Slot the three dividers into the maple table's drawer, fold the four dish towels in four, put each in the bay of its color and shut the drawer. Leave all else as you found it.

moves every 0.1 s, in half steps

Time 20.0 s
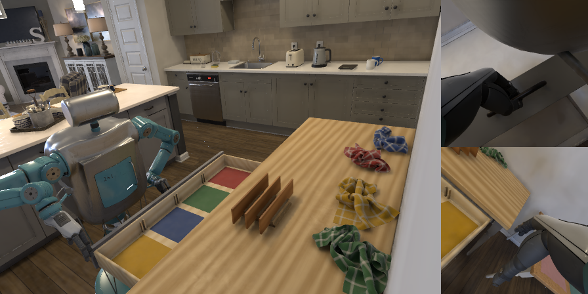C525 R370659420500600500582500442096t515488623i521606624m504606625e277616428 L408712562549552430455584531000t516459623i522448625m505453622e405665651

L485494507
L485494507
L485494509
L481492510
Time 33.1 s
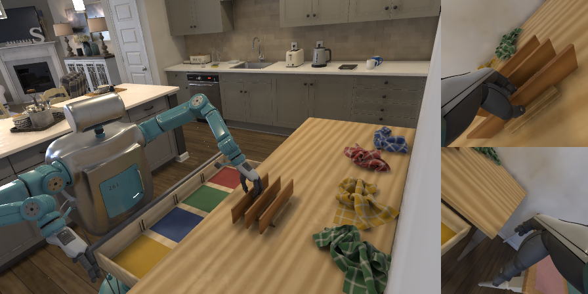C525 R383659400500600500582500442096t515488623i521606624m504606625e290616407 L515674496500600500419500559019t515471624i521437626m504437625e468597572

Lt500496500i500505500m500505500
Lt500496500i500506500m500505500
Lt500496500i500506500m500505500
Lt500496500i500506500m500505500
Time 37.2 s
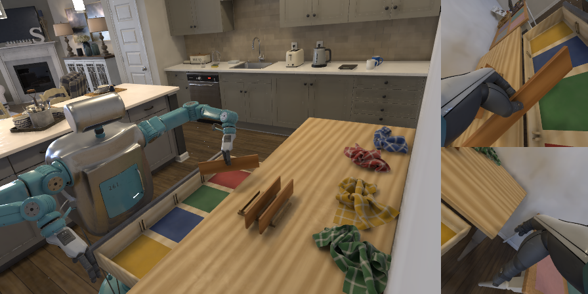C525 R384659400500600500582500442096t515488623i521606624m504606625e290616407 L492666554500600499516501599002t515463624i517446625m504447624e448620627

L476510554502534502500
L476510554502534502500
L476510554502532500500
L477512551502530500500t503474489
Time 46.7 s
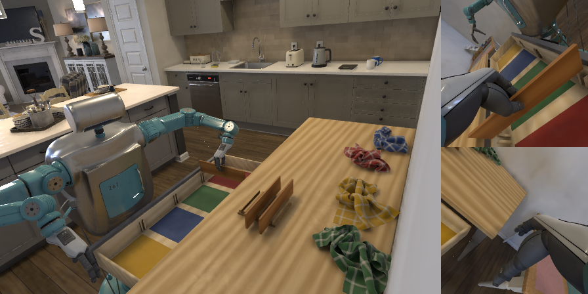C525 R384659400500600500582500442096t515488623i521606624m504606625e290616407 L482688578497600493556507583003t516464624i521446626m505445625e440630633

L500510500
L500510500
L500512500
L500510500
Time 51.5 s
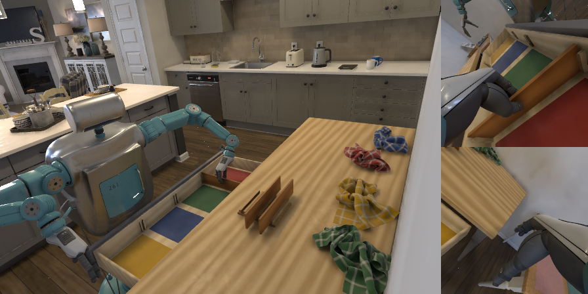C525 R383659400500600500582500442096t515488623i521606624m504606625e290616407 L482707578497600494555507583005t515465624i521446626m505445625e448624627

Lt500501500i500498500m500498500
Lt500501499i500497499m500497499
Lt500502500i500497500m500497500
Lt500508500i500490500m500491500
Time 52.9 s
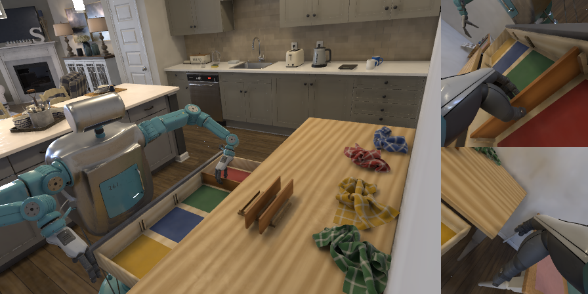C525 R384659400500600500582500442096t515488623i521606624m504606625e290616407 L482705578497600494555507583030t515476624i521431625m505431626e446625628

L500438498
L501426494502498500500
L501422494504496499500
L500422492504494499500
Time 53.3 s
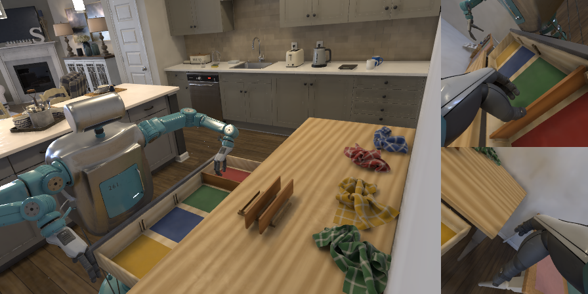C525 R383659400500600500582500442096t515488623i521606624m504606625e290616407 L482690577498600495554505584030t515476624i521431625m505431626e440630633

L502422491504494499500
L502426489504494499500
L502432489506494499500
L502450491
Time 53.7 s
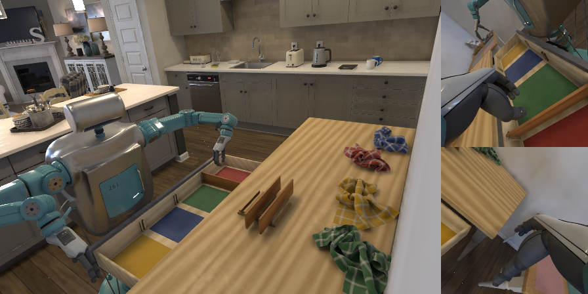C525 R383659400500600500582500442096t515488623i521606624m504606625e290616407 L483674575500600499550501586030t515476624i521431625m505431626e440631633

L501468494502498500500
L502484498
hold
L500500500
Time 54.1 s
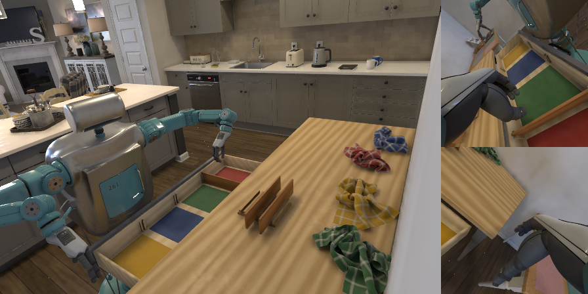C525 R383659400500600500582500442096t515488623i521606624m504606625e290616407 L483670574500600499550501587030t515476624i521431625m505431626e441630633

hold
hold
hold
hold
L502502500
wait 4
L500500498500498500500
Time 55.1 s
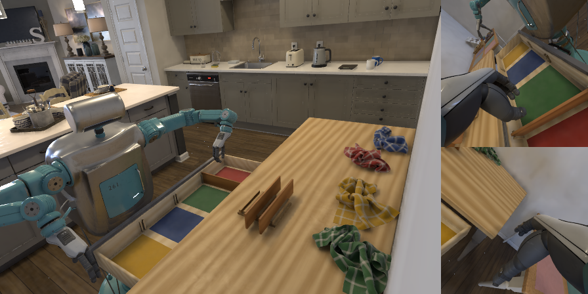C525 R383659400500600500582500442096t515488623i521606624m504606625e290616407 L483670574500600499550501587030t515476624i521431625m505431626e441630632

L502500498500496500500
L502500498502494500500
L504502497502492502500
L506504497500490502500
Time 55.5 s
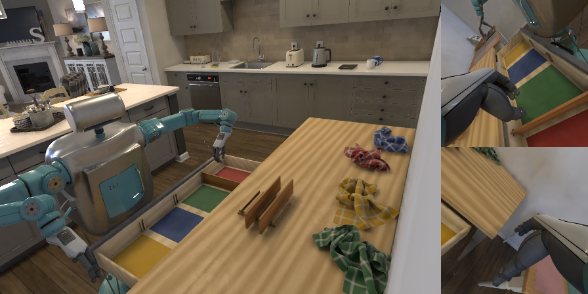C525 R383659400500600500582500442096t515488623i521606624m504606625e290616407 L484670574499600500546500589030t515476624i521431625m505431626e441630632

L507504495500488502500e500512498
L507504493502486502500e503516495
L508502490502486502500e503514495
L510504488501484504500e503514495
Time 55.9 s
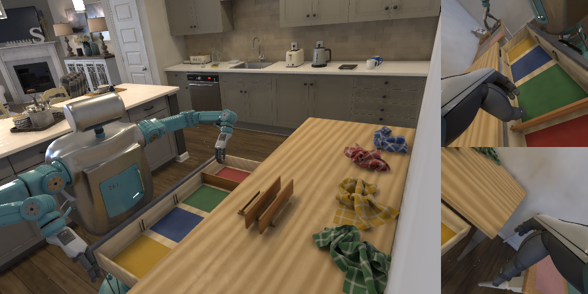C525 R383659400500600500582500442096t515488623i521606624m504606625e290615407 L485671572498600502537499593030t515476624i521431625m505431626e441632632

L511504484501482504500e507516493
L512504479501482504500e508518490
L514502475501482504500e508516490
L515502473501480504500e512516488
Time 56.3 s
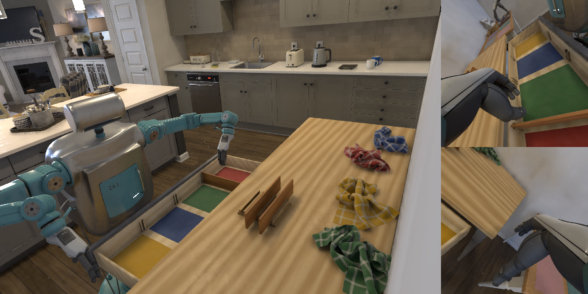C525 R383659400500600500582500442096t515488623i521606624m504606625e290615407 L487672568494600502524500597030t515476624i521431625m505431626e443635630

L514500469501480504500e513518485
L516496464500482502500e515518483
L517494460500482502500e519514480
L516492458500482502500e519510480
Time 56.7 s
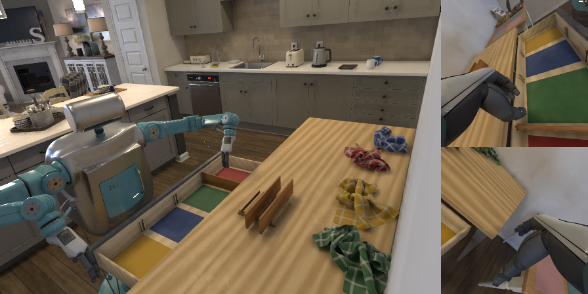C525 R383659400500600500582500442096t515488623i521606624m504606625e290616407 L490671562492600502512499599030t515476624i521431625m505431626e446638626

L518490456500482502500e522508477
L518486454500482500500e522504477
L517482452498482500500e524500475
L517478450498484498500e524494475
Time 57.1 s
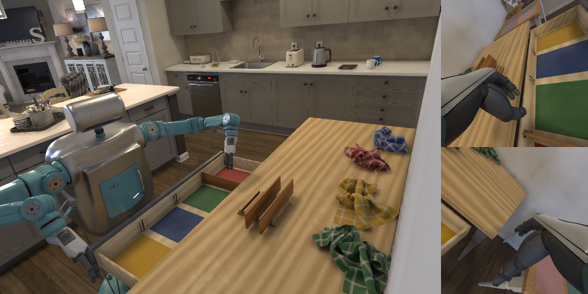C525 R384659400500600500582500442096t515488623i521606624m504606625e290615407 L494668551490600501497499600030t515476624i521431625m505431626e451639621

L517476452500486498500e524492475
L516474454502486498500e524488475
L516472456499484496500e522484477
L514472459499486496500e521482480
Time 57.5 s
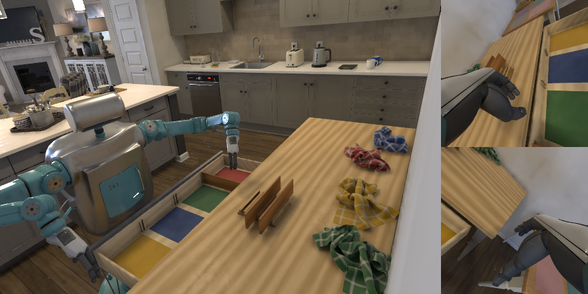C525 R383659400500600500582500442096t515488623i521606624m504606625e290615407 L498663541492600500486498599030t515476624i521431625m505431626e456637615

L513472461499488496500e519482480
L512470465501488496500e517480481
L510470470501488494500e515478483
L509472474499488494500e512478488
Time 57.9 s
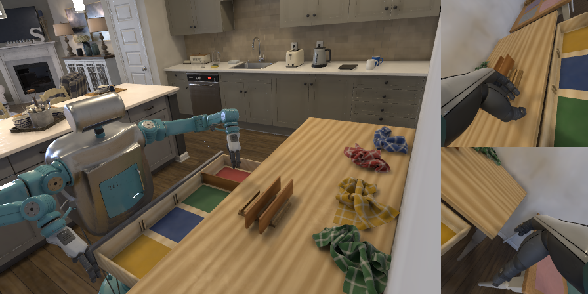C525 R383659400500600500582500442096t515488623i521606624m504606625e290615407 L500657533495600501477498597030t515476624i521431625m505431626e460633611

L510474476499490494500e510482488
L508476480499492496500e510482488
L507480484499492496500e508482490
L506484487499494496500e505488493
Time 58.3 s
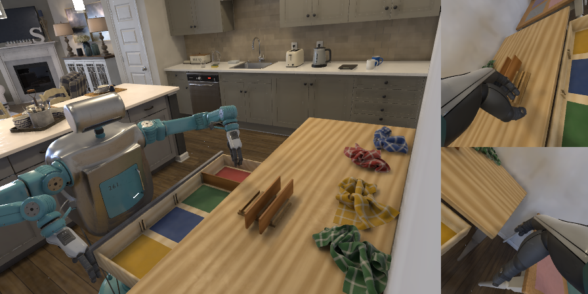C525 R383660400500600500582500442096t515488623i521606624m504606625e291616407 L502652529498600500471499596030t515476624i521431625m505431626e462629608

L504488489499496496500e503490495
L503492493
L502496498500498500500
hold
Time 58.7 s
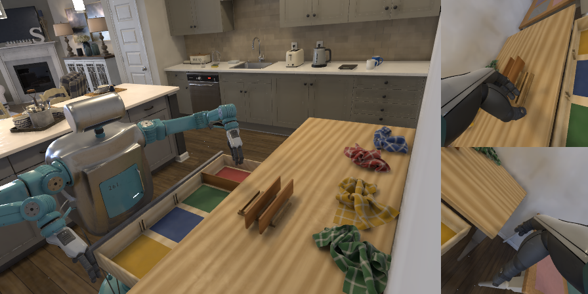C525 R383660400500600500582500442096t515488623i521606624m504606625e290616407 L503650527500600500468500595030t515476624i521431625m505431626e463628607

hold
L506500491500496500500
L514504477500490500500
L527508458500482500500
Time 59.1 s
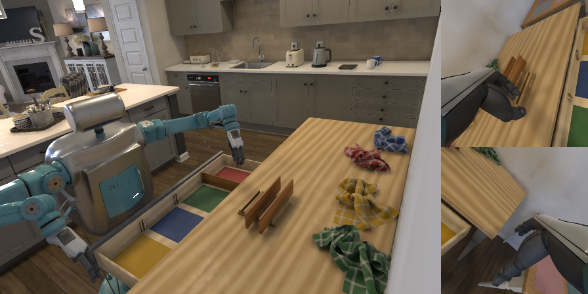C525 R383659400500600500582500442096t515488623i521606624m504606625e290616407 L504650525499600500465500594030t515476624i521431625m505431626e464628605

L536510442500474498500
L542512431502468498500
L545512426502466500500
L547512426500466498500
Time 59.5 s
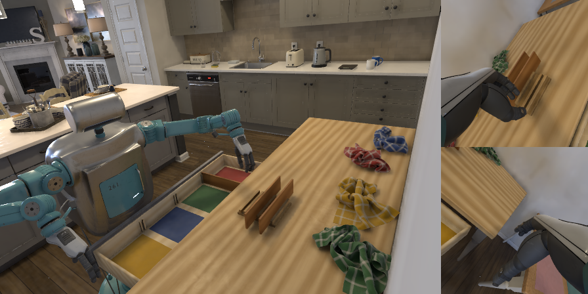C525 R383659400500600500582500442096t515488623i521606624m504606625e290615407 L513652511499600501446499584030t515476624i521431625m505431626e469629591

L547514428500466498500
L544516431500468498500e512494424
L539520436500472498500
L535524447500476498500
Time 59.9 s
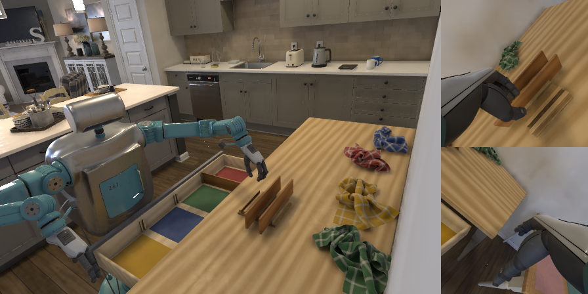C525 R383660400500600500582500442096t515488623i521606624m504606625e291616407 L522656496500600500428499569030t515476624i521431625m505431626e472628575

L530528454500480498500
L524532465500484498500
L517534474500488498500
L511536484
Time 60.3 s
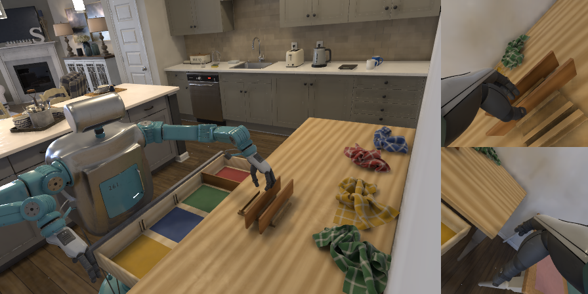C525 R383659400500600500582500442096t515488623i521606624m504606625e290616407 L527662488500600500420500560030t515476624i521431625m505431626e472630564

L506534491500496498500
L501532496
L500530498
L500532500
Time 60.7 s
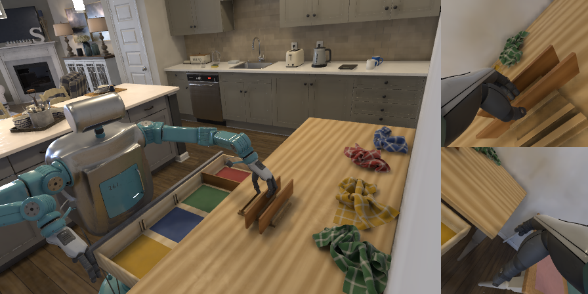C525 R383659400500600500582500442096t515488623i521606624m504606625e290616407 L528669487501600500419500559030t515476624i521431625m505431626e471633563

L500528500
L500520500
L500512500
L500506500
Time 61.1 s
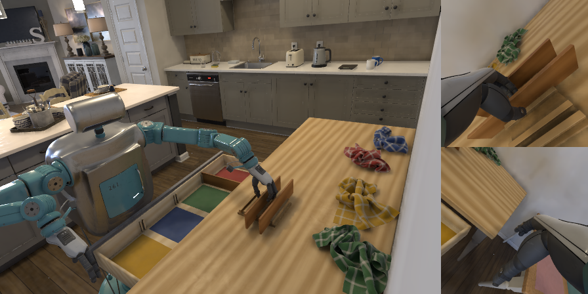C525 R383659400500600500582500442096t515488623i521606624m504606625e290616407 L528674487501600500419500559030t515476624i521431625m505431626e471635563

hold
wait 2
Lt500494500i500505500m500506500
hold
Li500505500m500506500
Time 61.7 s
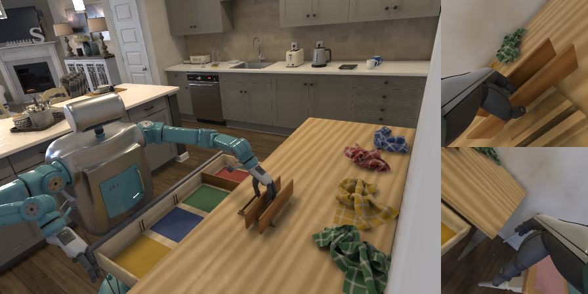C525 R383659400500600500582500442096t515488623i521606624m504606625e290616407 L528674487501600500419500559022t515472624i521434625m505435626e471636563

Lt500495500i500505500m500506500
Lt500496500i500505500m500506500
Lt500496500i500505500m500506500
Lt500495500i500506500m500506500
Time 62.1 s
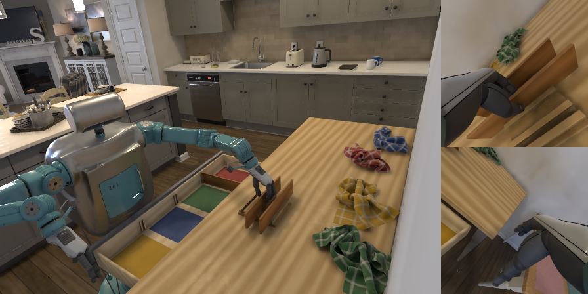C525 R383659400500600500582500442096t515488623i521606624m504606625e290616407 L528674487501600500419500559010t515467624i521440626m505442626e471636563

Lt500495500i500506500m499506499
Lt500495500i500506500m500501499
Lt500500499i500506500
Lt501494498i500503499m500504499
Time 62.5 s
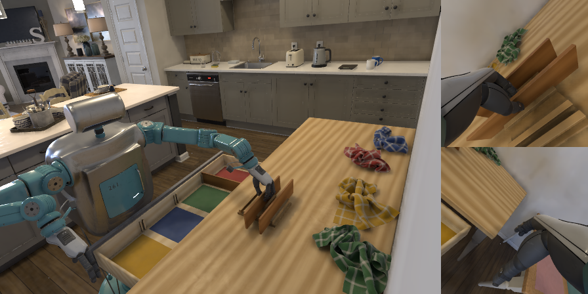C525 R383659400500600500582500442096t515488623i521606624m504606625e290616407 L528674487501600500419500559005t515465625i521445626m504444626e471636563

Lt501489496i499506496m500506498
Lt501484495i499508495m500506498
hold
hold
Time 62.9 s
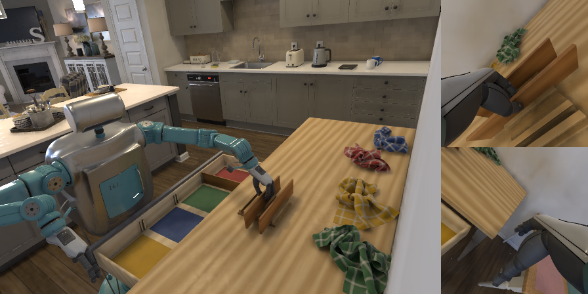C525 R383659400500600500582500442096t515488623i521606624m504606625e290616407 L528674487501600500419500559003t515464624i521446625m504446626e471636563

hold
L500494502
L500488502
L500478500
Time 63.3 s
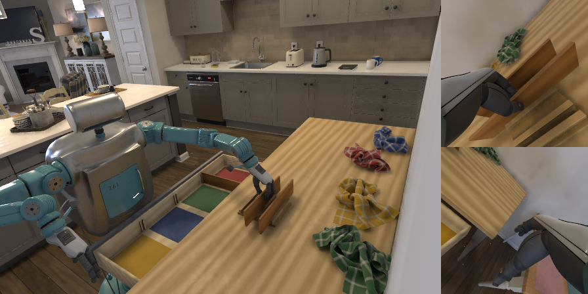C525 R384659400500600500582500442096t515488623i521606624m504606625e290616407 L528673487501600500419500559003t515464624i521446625m504446626e471635564

L498470500
L498464500
L498464502
L491466504500504502500
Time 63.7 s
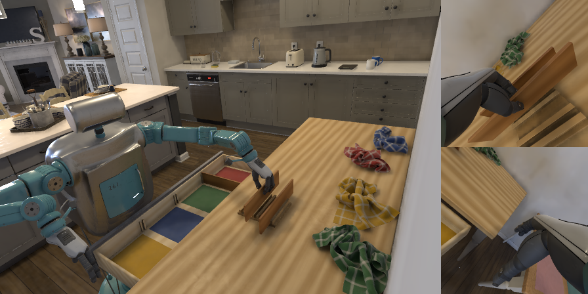C525 R384659400500600500582500442096t515488623i521606624m504606625e290616407 L527665487501600500419500559003t515464624i521445625m504446626e471632563

L483470509500508502500e503484518
L474478515500512500500e502490532
L467484520500518500500e500500543
L458492526500524500500m500506497e500504551
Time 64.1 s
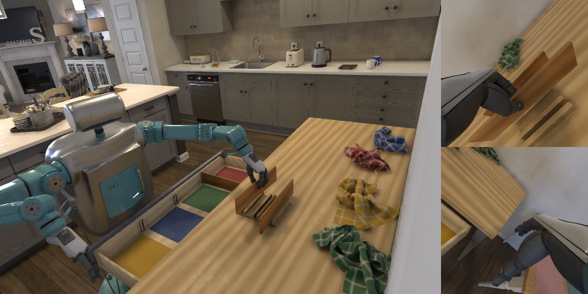C525 R383659400500600500582500442096t515488623i521606624m504606625e290615407 L522661490501600500425500566003t515464624i521445625m504446626e472631569

L451496530500526500500
L445498531500528502500
L445498533500530502500
L445500533500530502500
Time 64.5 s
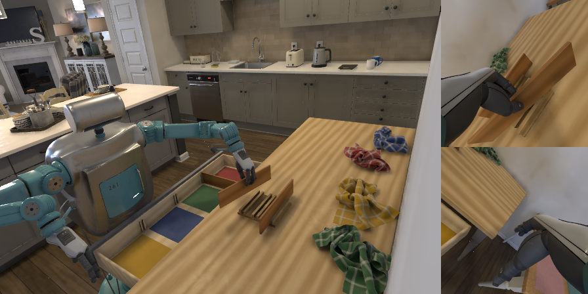C525 R383659400500600500582500442096t515488623i521606624m504606625e290616407 L510661498501600500442500581003t515464624i521445625m503446626e471632581

L447500532500528502500
L447500531500528502500
L450502528500530502500
L452504527500530500500
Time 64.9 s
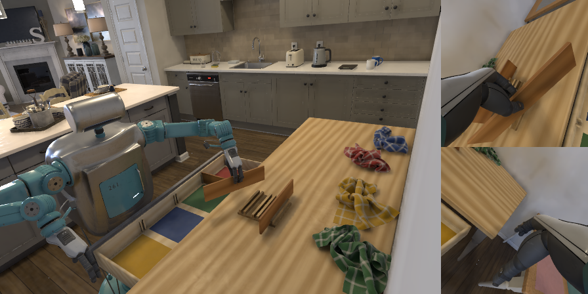C525 R383659400500600500582500442096t515488623i521606624m504606625e290616407 L499661504501600500460500592003t515464624i521445625m503446626e469633592

L456506525500530500500
L456504525500530502500
L457506522500530502500
L460506524500528502500
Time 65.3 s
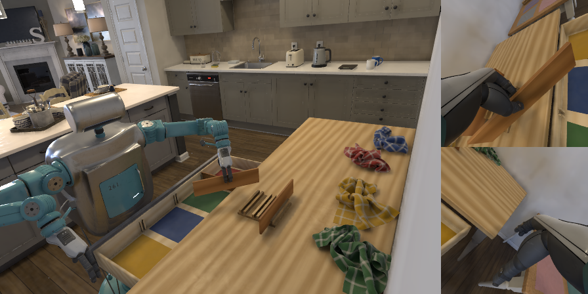C525 R384659400500600500582500442096t515488623i521606624m504606625e290616407 L491662509501600500479500598003t515464624i521445625m503446626e466634599

L460506524500528502500
L457506522500530500500t500487495m501507496
L457508522500530500500e489494527
L459506522500528502500e488492525
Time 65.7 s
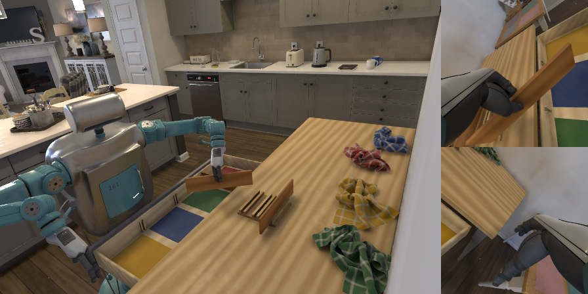C525 R383660400500600500582500442096t515488623i521606624m504606625e290616407 L481664515501600500503500600003t515464624i521445625m504446625e464633605

L460506524500528502500
L458506524500530500500
L457508522500530500500
L459506522500528502500
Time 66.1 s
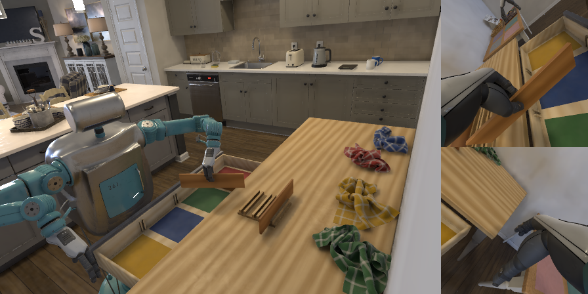C525 R383660400500600500582500442096t515488623i521606624m504606625e290615407 L472666520501600499524500597003t515464624i521446625m504446625e461633609

L458508524500528502500
L456508525500526502500
L454512523500526500500
L454514525500524500500
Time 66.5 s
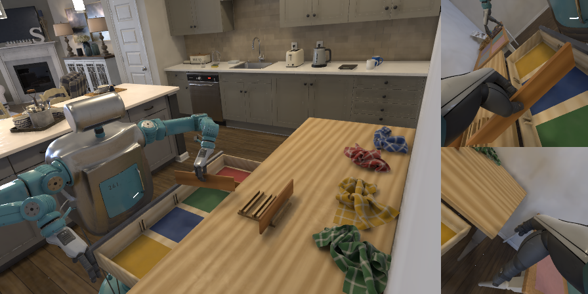C525 R383659400500600500582500442096t515488623i521606624m504606625e290615407 L462668525501600499543501590003t515464624i521446625m504446625e459632613

L454518525498520502500
L454520525498516502500
L457524522498514502500
L465528519498512502500
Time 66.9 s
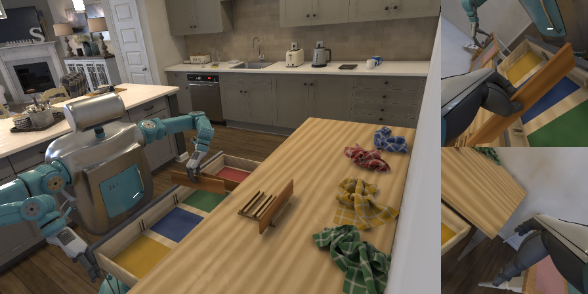C525 R383659400500600500582500442096t515488623i521606624m504606625e290615407 L453673530499600498553502585003t515464624i521446625m504446625e455631619

L474530513498508500500
L483532509500504500500
L491534504500502500500
L494534501
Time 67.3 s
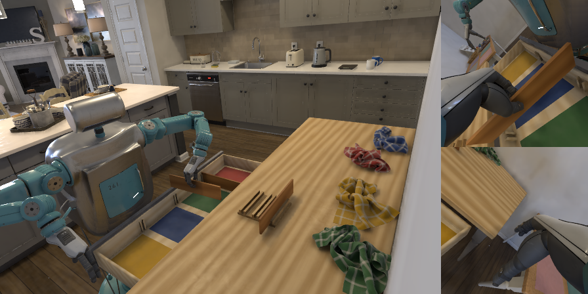C525 R383659400500600500582500442096t515488623i521606624m504606625e290615407 L450679532499600497556503583003t515464624i521446625m504446625e453631621

L498532502
L500522500
L500514500
L500508500
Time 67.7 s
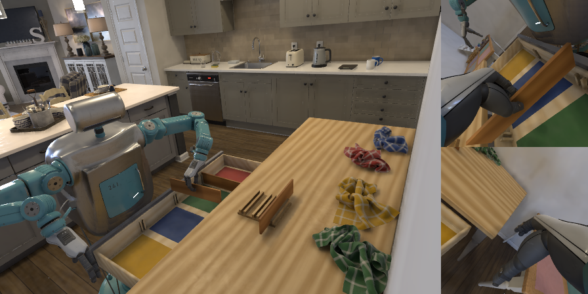C525 R384659400500600500582500442096t515488623i521606624m504606625e290615407 L449684532499600497556503583003t515464624i521446625m504446625e453632621

hold
hold
L500498500
Li500507498
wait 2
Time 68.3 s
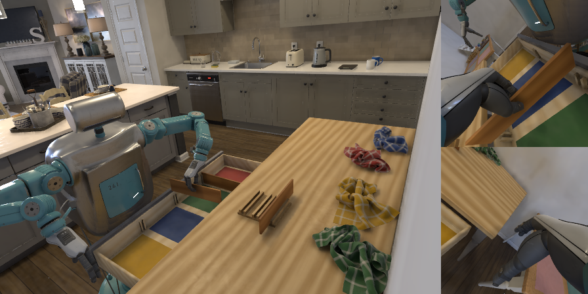C525 R383659400500600500582500442096t515488623i521606624m504606625e290615407 L449685532499600497556503583003t515464624i521445625m504446625e453632621

hold
L500500500500502500500
L500502498502504500500
L500502498502504500500
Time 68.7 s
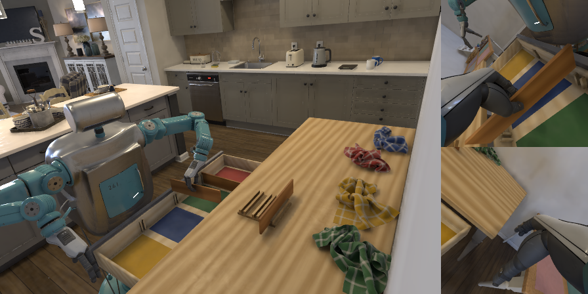C525 R383659400500600500582500442096t515488623i521606624m504606625e290615407 L449685532499600498557502582003t515464624i521445625m504446625e453633621

L498504498504504497500
L498504498504506497500
L497504496504506497500
L499504496504506497500
